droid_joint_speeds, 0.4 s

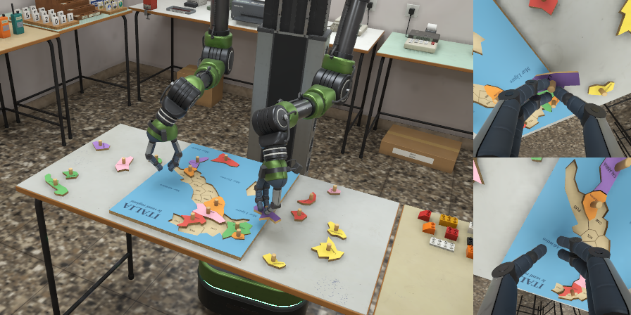R joints -5 -8 104 -31 -76 -115, 452 -235 75, 2 8 -100, -56 83 6, 15, tips 0 -17 145, 12 16 147, -12 15 147. L joints -18 8 88 -30 -75 -116, 552 113 87, 1 -10 -99, 74 67 -6, 3, tips 0 10 146, 12 -12 147, -12 -7 146. Torso joints 698. Base. Camera 1589 337 828, -83 -25 -49, -33 94 6

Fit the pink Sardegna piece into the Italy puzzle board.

[0.62, -0.12, 0.09, 0.41, 0.41, -0.76, 0.88, 0.000, 0.000, 0.000, 0.000, 0.000, 0.000, 0.000, 0.000, 0.000, -0.49, -0.05, 0.04, -0.05, -0.12, 0.19, 1.00, 0.000, 0.000, 0.000, 0.000, 0.000, 0.000, 0.000, 0.000, 0.000, 0.000, 0.000, 0.000, 0.000]
